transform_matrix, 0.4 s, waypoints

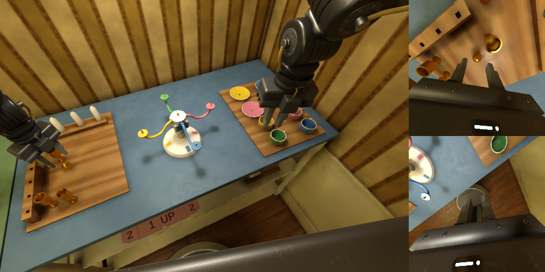R 410 -235 1011, 0 0 -100, -14 -99 0, 22. L 505 413 841, 0 0 -100, 88 -47 0, 44. Base. Camera 123 -12 1379, 59 -9 -80, -16 -99 0
right matrix: 0.990 -0.141 0.002 0.410 -0.141 -0.990 0.002 -0.235 0.001 -0.002 -1.000 1.011; gripper: 0.022
left matrix: 0.471 0.882 0.004 0.505 0.882 -0.471 0.002 0.413 0.003 0.002 -1.000 0.841; gripper: 0.044
base: 0.000 0.000 0.000

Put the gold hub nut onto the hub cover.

left matrix: 0.472 0.882 0.005 0.506 0.882 -0.472 0.001 0.412 0.004 0.004 -1.000 0.786
